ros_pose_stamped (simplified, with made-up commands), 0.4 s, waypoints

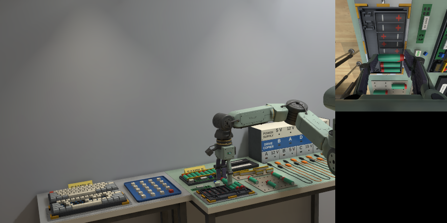R 635 233 864, 0 0 -100, 97 -26 0, 64. Camera -548 1328 1453, 81 -56 -18, -58 -82 -6
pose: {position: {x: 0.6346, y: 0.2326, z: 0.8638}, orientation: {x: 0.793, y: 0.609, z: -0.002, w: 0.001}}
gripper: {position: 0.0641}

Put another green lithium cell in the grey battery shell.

pose: {position: {x: 0.6351, y: 0.2353, z: 0.8572}, orientation: {x: 0.793, y: 0.609, z: 0.000, w: -0.001}}
gripper: {position: 0.0596}
